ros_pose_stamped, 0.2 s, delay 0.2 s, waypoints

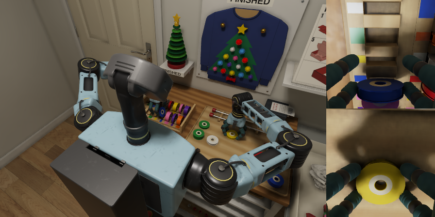R 526 -203 22, 0 0 -100, 3 -100 0, 43, tips 19 -29 131, 19 30 131, -19 30 131, -19 -31 131. L 462 203 65, 0 -2 -100, 100 3 0, 48, tips 19 32 131, 19 -32 131, -19 -34 131, -19 34 131. Base. Camera -216 -259 802, 63 40 -66, 51 -86 -4
right_pose: {position: {x: 0.5264, y: -0.2034, z: 0.0225}, orientation: {x: -1.000, y: -0.013, z: 0.000, w: 0.000}}
right_gripper: {position: 0.0427}
right_thumb: {thumb_x: 0.0190, thumb_y: -0.0294, thumb_z: 0.1307}
right_index: {index_x: 0.0186, index_y: 0.0295, index_z: 0.1306}
right_middle: {middle_x: -0.0186, middle_y: 0.0303, middle_z: 0.1307}
right_ring: {ring_x: -0.0186, ring_y: -0.0307, ring_z: 0.1309}
left_pose: {position: {x: 0.4621, y: 0.2033, z: 0.0649}, orientation: {x: 0.697, y: 0.717, z: -0.006, w: 0.007}}
left_gripper: {position: 0.0477}
left_thumb: {thumb_x: 0.0186, thumb_y: 0.0320, thumb_z: 0.1311}
left_index: {index_x: 0.0186, index_y: -0.0319, index_z: 0.1312}
left_middle: {middle_x: -0.0186, middle_y: -0.0342, middle_z: 0.1312}
left_ring: {ring_x: -0.0186, ring_y: 0.0340, ring_z: 0.1313}
base: {forward: 0.0000, left: 0.0000, turn_left: 0.000}

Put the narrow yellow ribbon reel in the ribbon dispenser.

right_pose: {position: {x: 0.5265, y: -0.2038, z: 0.0375}, orientation: {x: -1.000, y: -0.014, z: -0.002, w: 0.003}}
right_gripper: {position: 0.0252}
right_thumb: {thumb_x: 0.0190, thumb_y: -0.0160, thumb_z: 0.1269}
right_index: {index_x: 0.0186, index_y: 0.0084, index_z: 0.1248}
right_middle: {middle_x: -0.0186, middle_y: 0.0081, middle_z: 0.1249}
right_ring: {ring_x: -0.0186, ring_y: -0.0067, ring_z: 0.1239}
left_pose: {position: {x: 0.4634, y: 0.1959, z: 0.0591}, orientation: {x: 0.694, y: 0.713, z: 0.069, w: -0.068}}
left_gripper: {position: 0.0484}
left_thumb: {thumb_x: 0.0186, thumb_y: 0.0325, thumb_z: 0.1307}
left_index: {index_x: 0.0186, index_y: -0.0323, index_z: 0.1310}
left_middle: {middle_x: -0.0186, middle_y: -0.0082, middle_z: 0.1252}
left_ring: {ring_x: -0.0186, ring_y: 0.0080, ring_z: 0.1243}
base: {forward: 0.0002, left: 0.0002, turn_left: 0.000}
